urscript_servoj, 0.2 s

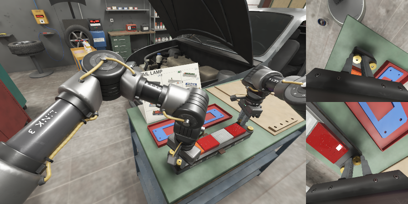R joints 102 17 -148 38 -60 48 -154, 690 -402 66, 0 0 -100, 100 5 0, 23. L joints 104 -10 -104 98 -72 12 156, 419 -61 66, 0 0 -100, 67 74 0, 23. Torso joints 764. Base. Camera 137 10 556, 80 10 -59, 12 -99 0
servoj([1.7826, 0.2933, -2.5791, 0.6696, -1.0440, 0.8463, -2.6834]) # right
rq_move(202) # right
servoj([1.8229, -0.1660, -1.8115, 1.7135, -1.2551, 0.2072, 2.7168]) # left
rq_move(202) # left
set_torso([0.764])
set_base([0.000, 0.000, 0.0000])

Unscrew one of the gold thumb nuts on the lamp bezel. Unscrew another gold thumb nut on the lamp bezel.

servoj([1.7839, 0.2921, -2.5791, 0.6704, -1.0451, 0.8470, -2.6824]) # right
rq_move(177) # right
servoj([1.8227, -0.1667, -1.8122, 1.7119, -1.2547, 0.2076, 2.7087]) # left
rq_move(177) # left
set_base([0.000, 0.000, 0.0001])
